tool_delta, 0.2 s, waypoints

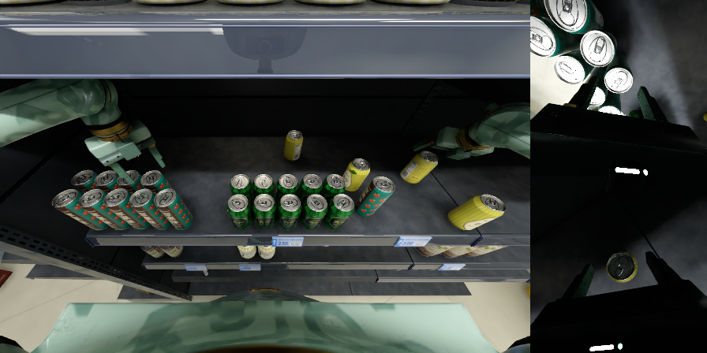R 549 384 430, 20 82 54, 94 0 -35, 91. L -318 349 314, 0 100 0, 71 0 71, 71. Base. Head 0 50. Camera 525, 0 77 64, 100 0 0

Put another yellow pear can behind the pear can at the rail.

R500500501 L500500500 B500500500 E499500
